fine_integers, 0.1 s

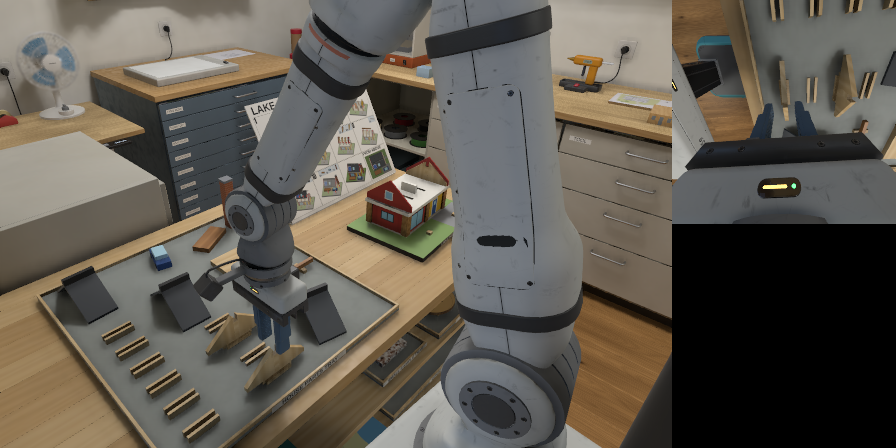R 372 82 84, 0 0 -100, 100 8 0, 30. Base. Camera -56 345 585, 63 -57 -52, -67 -74 1
37200,8247,8438,21251,23111,-34,3038,0,0,0

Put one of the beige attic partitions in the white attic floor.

37342,8264,6621,21270,23101,-31,3038,7,0,0
